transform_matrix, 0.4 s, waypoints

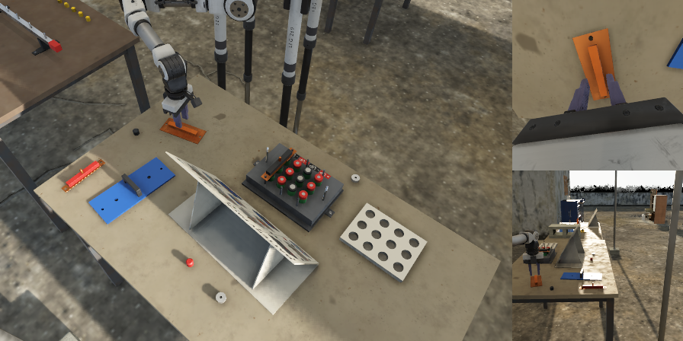R 604 -43 853, -1 0 -100, 100 2 -1, 32. Base. Camera 1342 541 1839, -54 -22 -81, -42 91 3
matrix: -0.015 1.000 -0.005 0.604 1.000 0.015 0.003 -0.043 0.003 -0.005 -1.000 0.853; gripper: 0.032
base: 0.000 0.000 0.000

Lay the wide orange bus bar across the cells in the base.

matrix: -0.017 1.000 -0.004 0.607 1.000 0.017 0.002 -0.045 0.002 -0.004 -1.000 0.818
